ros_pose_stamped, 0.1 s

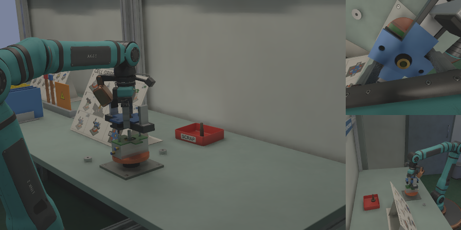R 415 121 169, 0 0 -100, -66 -75 0, 92. Camera -416 -1111 584, 62 74 -26, 76 -65 -4
pose: {position: {x: 0.4153, y: 0.1206, z: 0.1691}, orientation: {x: 0.936, y: -0.352, z: 0.000, w: 0.002}}
gripper: {position: 0.0919}

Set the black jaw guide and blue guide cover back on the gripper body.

pose: {position: {x: 0.4152, y: 0.1204, z: 0.1656}, orientation: {x: 0.936, y: -0.352, z: 0.000, w: 0.001}}
gripper: {position: 0.0819}
